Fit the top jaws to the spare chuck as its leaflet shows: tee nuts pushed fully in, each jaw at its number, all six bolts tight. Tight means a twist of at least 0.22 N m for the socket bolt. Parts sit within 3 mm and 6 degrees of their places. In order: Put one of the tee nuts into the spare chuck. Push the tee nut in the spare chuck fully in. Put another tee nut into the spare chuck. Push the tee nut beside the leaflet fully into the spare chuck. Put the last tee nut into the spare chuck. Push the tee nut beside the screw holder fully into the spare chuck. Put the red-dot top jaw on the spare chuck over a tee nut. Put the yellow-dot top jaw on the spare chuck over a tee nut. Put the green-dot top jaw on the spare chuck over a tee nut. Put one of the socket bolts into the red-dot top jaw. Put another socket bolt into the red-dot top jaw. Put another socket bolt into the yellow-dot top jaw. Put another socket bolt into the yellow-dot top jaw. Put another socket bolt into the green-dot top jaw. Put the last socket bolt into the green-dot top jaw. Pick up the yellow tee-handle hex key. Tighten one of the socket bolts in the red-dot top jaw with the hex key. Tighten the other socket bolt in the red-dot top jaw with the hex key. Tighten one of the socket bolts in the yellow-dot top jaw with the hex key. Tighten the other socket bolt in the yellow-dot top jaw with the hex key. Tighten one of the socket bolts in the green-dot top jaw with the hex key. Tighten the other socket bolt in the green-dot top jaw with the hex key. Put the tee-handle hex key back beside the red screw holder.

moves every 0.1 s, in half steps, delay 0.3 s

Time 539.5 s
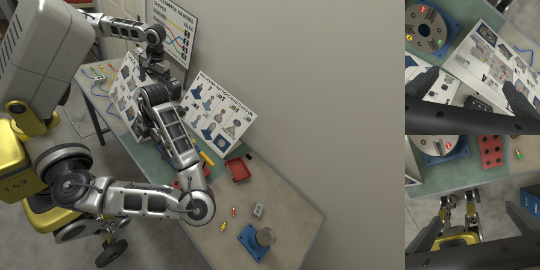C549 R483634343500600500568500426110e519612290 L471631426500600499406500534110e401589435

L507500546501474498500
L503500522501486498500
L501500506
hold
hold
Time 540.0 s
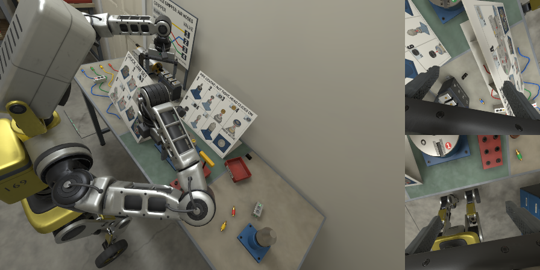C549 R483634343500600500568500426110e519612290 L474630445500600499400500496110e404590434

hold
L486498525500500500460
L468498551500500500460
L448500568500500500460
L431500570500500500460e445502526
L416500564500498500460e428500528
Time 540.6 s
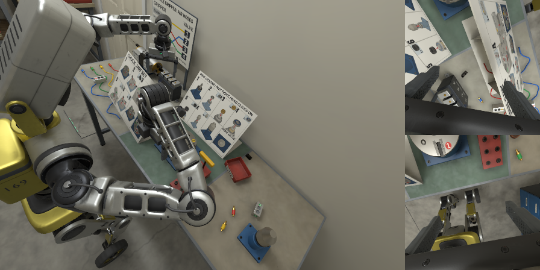C549 R483634343500600500568500426110e519612290 L472630449500600500400500495093e401591436

L407500555500498500488e419504526
L403500551e417508522
L404500550499498502500e424510517
L404500550e426512511
L404500550502498501500e428514508
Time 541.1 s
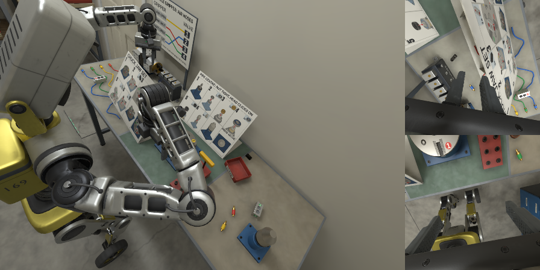C549 R483634343500600500568500426110e519612290 L447630468501600500400501494027e381593443

L404500550502496501500e434516504
L405500551e439516501
L405500551500498500500e444516500
L404500550500498500500e448518498
L404500550e457514497
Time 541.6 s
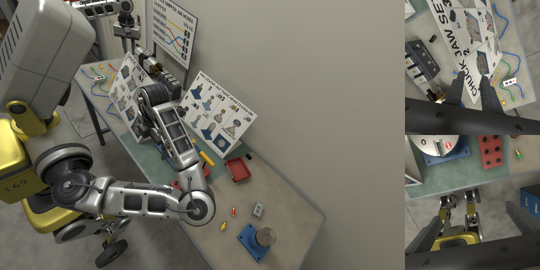C549 R483634343500600500568500426110e519612290 L421630482500600500400500491027e362597446

L403500551499498502500e464512495
L405500551502496501500e471510495
L405504551502494501500
L411514550500488500500
L419532546499478502500
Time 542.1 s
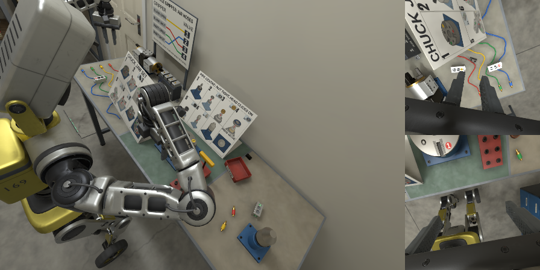C549 R483634343500600500568500426110e519612290 L394630496500600500401500489027e350601445

L445556539500464503500
L474578528502452501500
L499586514502446501500
L518586503500444500500e489524501
L530584498500446500500e493518500
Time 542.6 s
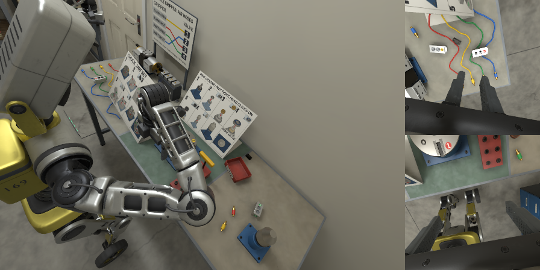C549 R483634343500600500568500426110e519612290 L376642508500600500407500463027e346607445

L532582497501448498500
L531582496501448498500
L531582496500448500500
L532582497500448500500
L532582497500448500500
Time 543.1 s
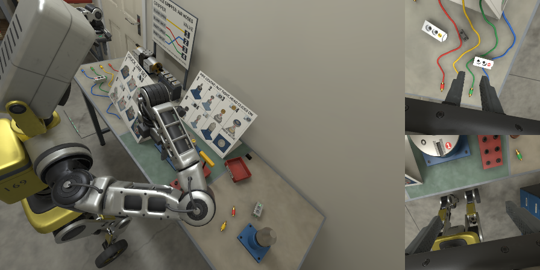C549 R483634343500600500568500426110e519612290 L382664508500600500434500425027e345613446

L531582496501448498500
L528578496501450498500e524512508
L525564497500458500500e527510508
L518546499500468500500
L510524500501484498500
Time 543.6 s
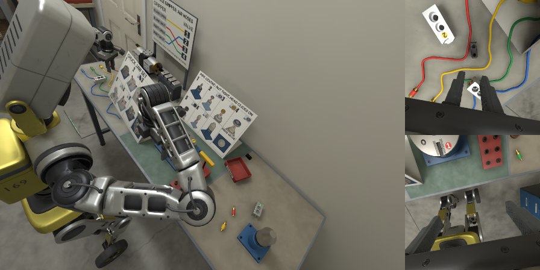C549 R483634343500600500568500426110e519612290 L390687507500600500479500402027e351619449

L503506500
L500500500500500500500
hold
L500500500
L498502499
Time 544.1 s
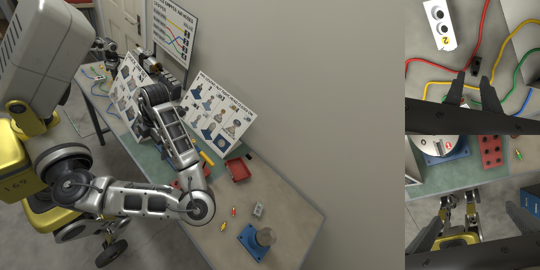C549 R483634343500600500568500427110e519612290 L394695506500600500498500400027e354621450

L498514496
L498530493
L499534494
L500530497
L500516500
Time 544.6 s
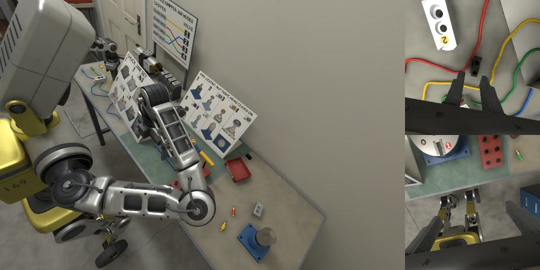C549 R483634343500600500568500426110e519612290 L394698506500600500498500400027e354622450

hold
hold
L500500500500500500473
hold
hold
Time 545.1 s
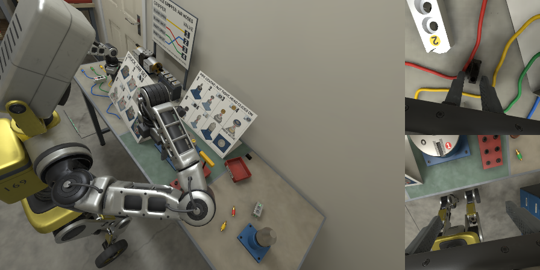C549 R483634343500600500568500426110e519612290 L393703505500600500498500400027e354623450

hold
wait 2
R511494476e496496466 L499472502500502500500
R525488448e488490427 L496442502500510500500
R533484427e476486396 L489416504500528500500
R537484422e464484389 L480404513500546500500
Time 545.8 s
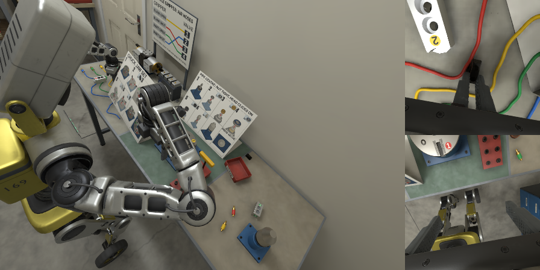C549 R485633339500600500568500426110e519611287 L393699506500600500496500400012e354623450

R530486435e464490409 L478400516499556502500
R523490454e469490438 L477404513499560502500
R513494477e482490468 L486412502497562500500
L490420490499560502500
L500434477500560500500
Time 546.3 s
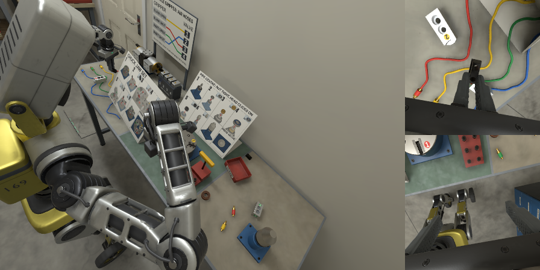C549 R492629323500600500568500427110e510608262 L389675508500600500455500411012e350615448

L508446463498560499500
L516458449497560500500
L526470437499562502500e474492488
L533482424499562502500
L537490415497560500500
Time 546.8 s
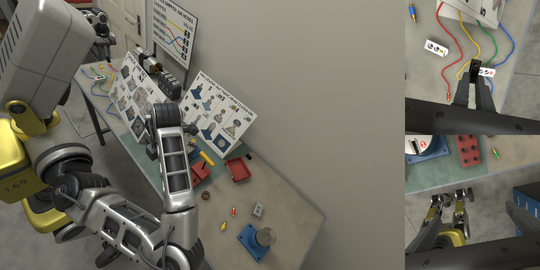C549 R493629322500600500568500427110e509607260 L390657498499600499410499455012e344612446

L541494410496558499500
L543496407496560499500
L542496406497560498500
L542496406497560498500e501492498
L543498407497560500500
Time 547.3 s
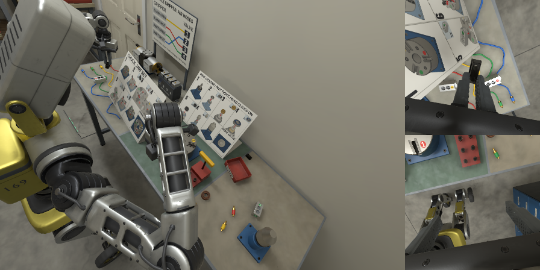C549 R493629322500600500568500426110e509607261 L401654474498600499401498513012e339612443

L545496408497560500500
L543496407496560499500
L542496406496560499500
L543496407496560499500e538474509
L545496406497560498500e545466507
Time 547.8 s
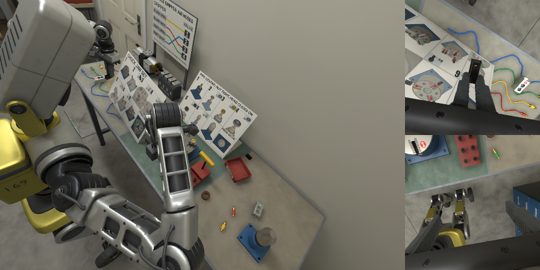C549 R493629322500600500568500426110e509607261 L411653451498600499421499561012e341610444

L543496407497560498500
L543496407496560499500
L543496407496560499500
L543498407496560499500
L543496407497560498500e581468497
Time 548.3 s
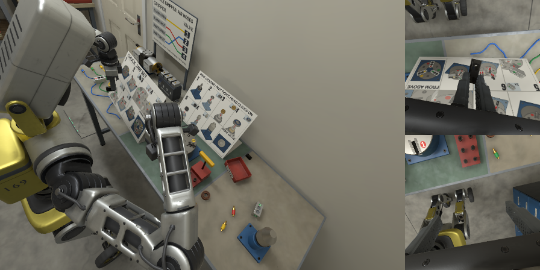C549 R493629322500600500568500426110e509607261 L422652426497600498468501595012e355601446

L543496407497560498500e586468490
L545496406496560499500e591470484
L545496406494560498500
L545494408495560496500
L544496410497560498500
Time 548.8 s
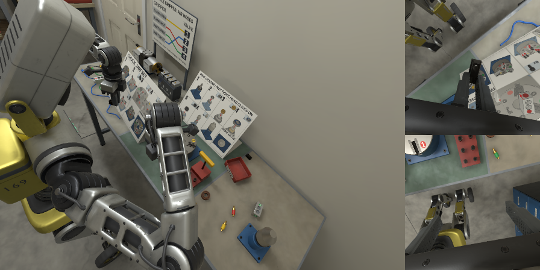C549 R493629322500600500568500426110e509607261 L434651400497600498526503597012e378593444

L545502416497560498500
L546508424496560499500e585504462
L547516438496560499500e575512464
L549524449495560496500e567522468
L552532462495560496500
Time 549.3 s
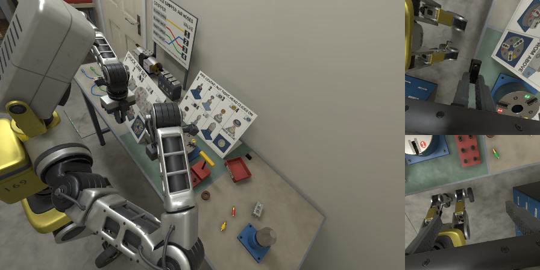C549 R493629322500600500568500426110e509607261 L446651376496600497575505566012e404591435

L554540473498560496500
L555548484498560496500
L555552494495560496500
L556558500495560496500e534548486
L556562505498560496500e531544483
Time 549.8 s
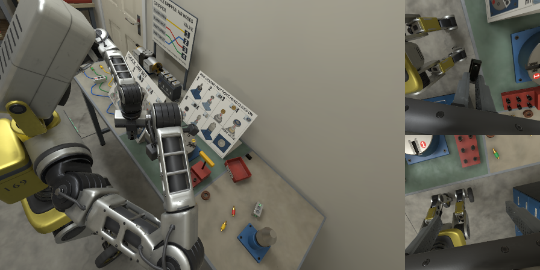C549 R493629322500600500568500426110e509607261 L460661366496600496599505513011e421601427

L558564507498560496500e530548480
L560564508497560498500e525546481
L557560511498556496500
L555552514498548496500
L545536520498530496500
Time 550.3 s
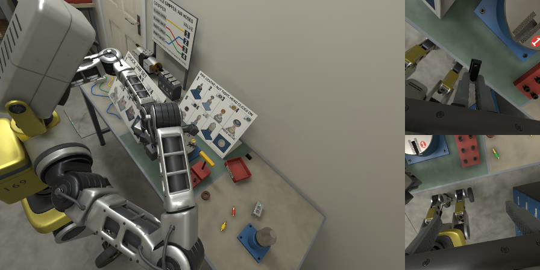C549 R493629322500600500568500426110e509607261 L478680367495600495587502451011e430614421

L533520523500514497500
L516508515
L505502506500500500500
hold
L500498500
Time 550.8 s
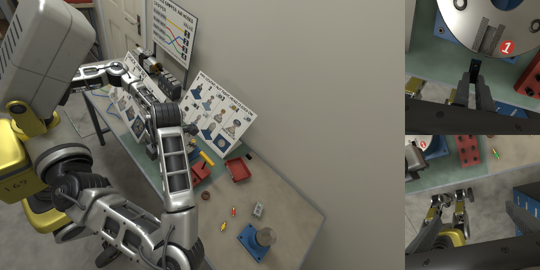C549 R493629322500600500568500427110e509607261 L487687371495600495576500435012e433622418

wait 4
L500498500
hold
hold
hold
L502500501
L504502505500502500500
L507502508
L507500508
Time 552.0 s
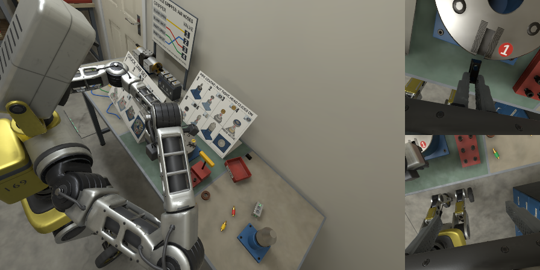C549 R493629322500600500568500426110e509607261 L487686371496600495576500435012e433622418

L505500504
L504500501
L506500499500502500500
L503496502500506500500
L502496504501510498500
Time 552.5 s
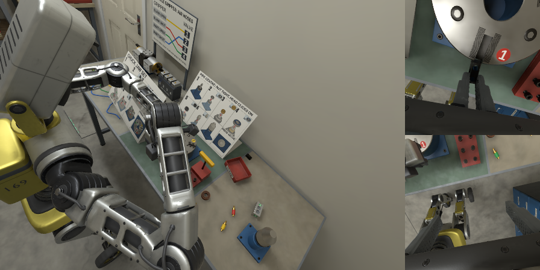C549 R493629322500600500568500426110e509607261 L489687372495600495575500434011e433622417

L502500507505512494500
L504502508506512492500
L505502509506510495500
L507502508505508496500
L507502508
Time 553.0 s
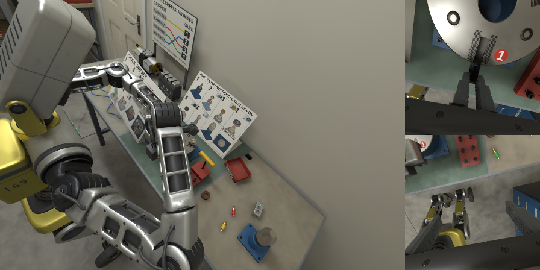C549 R493629322500600500568500427110e509607261 L489686373498600497570500429011e433622418

L507500508
L508500506
L506500505
hold
hold
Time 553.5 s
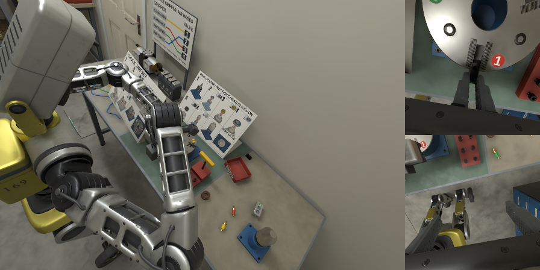C549 R493629322500600500568500427110e509607261 L491687376500600500567500425011e433621417

hold
hold
hold
L500502500
hold
hold
L500502500500500500526
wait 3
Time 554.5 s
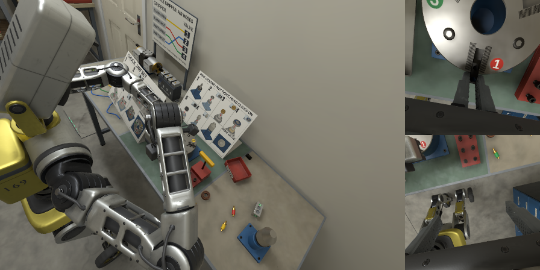C549 R493629322500600500568500427110e509607261 L491687376500600500567500426011e433622417

L494500495
L481498485500498500500e496492505
L471498485e490490513
L468498506e481490525
L476498525e479490527
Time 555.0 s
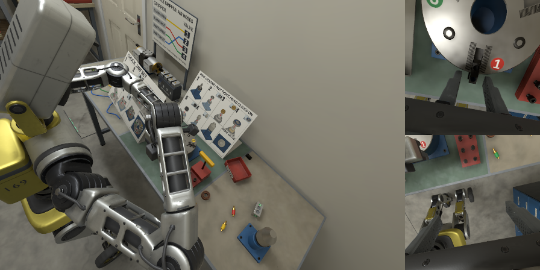C549 R493629322500600500568500426110e509607261 L490687375500600500567500426037e433621418

L496498528e488498516
L511500521
L515502517
L513500513
L511500511
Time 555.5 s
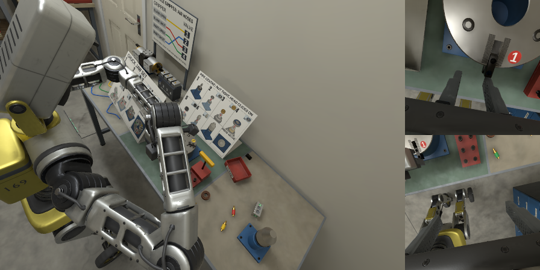C549 R493629322500600500568500427110e509607261 L486687379500600500567500426037e430620422

L510500507
L505500504
L502500501
hold
hold
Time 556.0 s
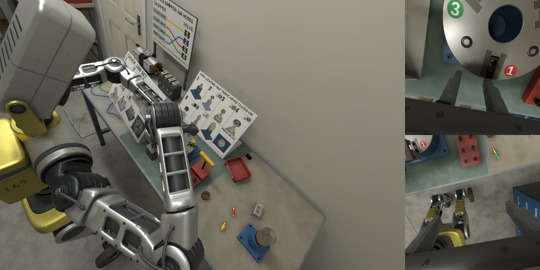C549 R493629322500600500568500426110e509607261 L489687382500600500567500426037e430621422

hold
R512508504500514500460 L490486493
R525518507501532498460 L477468487
R535524510500544497460 L459450501
R540528513500552497460 L445438523e454456543
R545530517501556498474 L436432534
R546532515502558497500 L434432537
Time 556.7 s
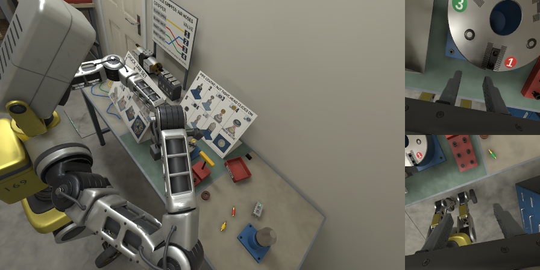C549 R499633324501600500546499411038e510609260 L482678381500600500567500426037e427617425

R545532514502558497500 L432432539
R546530515502558497500 L431434540
R546532515502558497500 L430436542e428468535
R546532515502558497500e502502504 L430436545e424472533
R546530513502558497500e502500504 L432438549e421478530
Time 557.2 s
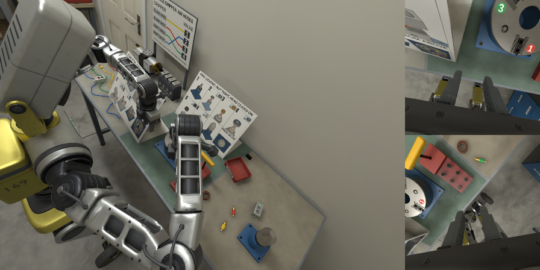C549 R512642328503600500492500400027e510612260 L464660392501600500567500426037e410606438

R545530514504558495500e505502506 L433444554e418482525
R546532515504556495500 L434450560e415490523
R546530515502556497500 L434454566e414498520
R545530514504558498500 L435458571e415504515
R545532514505558496500 L437462573e416508511
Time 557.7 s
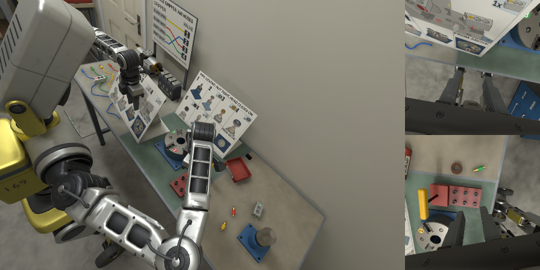C549 R523650332506600500445503417027e512613262 L447645405501600500567500426037e388601446

R546532515505558496500 L438464574e422512506
R546530515505558496500 L440466575e426510501
R546530515505558496500 L441468573e426500494
R545532514505556496500 L443470567e436498491
R545530514505554496500 L455476552e452498491
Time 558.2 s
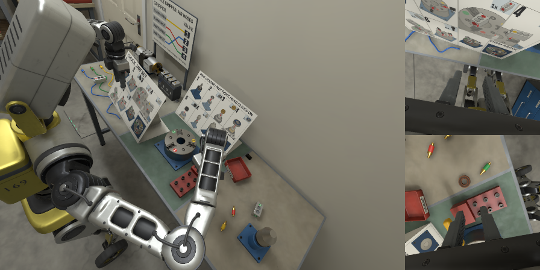C549 R537660336508600500407508465027e514614266 L428634428500600500567500426037e365603448

R541528512505550496500 L469484537e467494490
R533522510505540496500 L485492519e482494494
R522514507504528498500
R512506504503514500500 L500500500
hold
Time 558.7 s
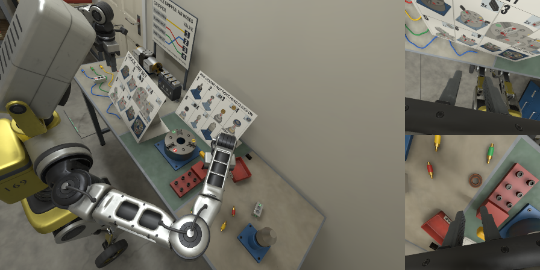C549 R548667339511599500401511510027e516615272 L419629438500600500567500426037e353602446

hold
R498500499
B500500499
B499500493
B498500481
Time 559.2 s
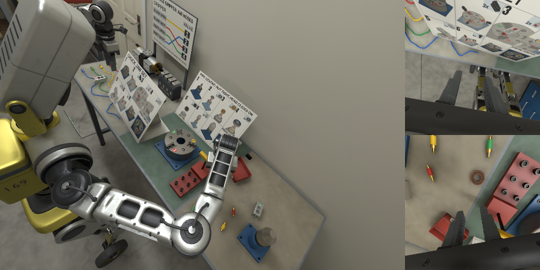C549 R549667340511599501402511514027e516616272 L419629438500600500567500426037e353602446

B496500468
R501500498500502500500 L503498500 B495500456
R499500497 B494500446
R499500497 L501500498 B493501438
B492501431
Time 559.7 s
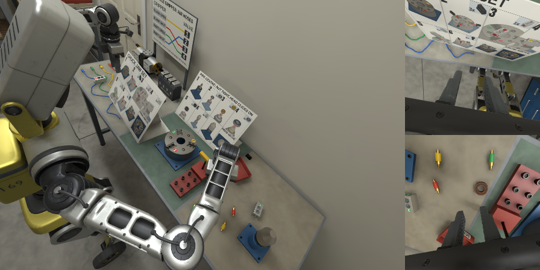C549 R548667325511599499403511523027e509616261 L428629435500600500560500420037e363602449

B492500428
R501500498 B492500427
L503500499 B492501429
B492501432
L500500502 B493500439
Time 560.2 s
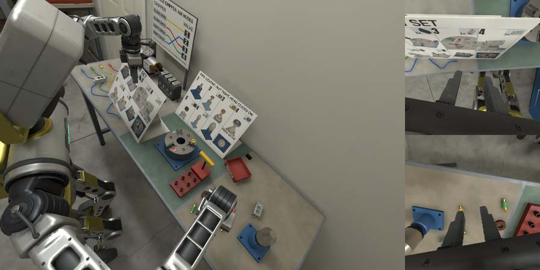C549 R537668278510599496415511551027e484616231 L455629419500600500535500406037e393602451

B494500448
B495500458
R500500504 L498500502 B497500469
L498500502 B498500483
R504500504 B502500496
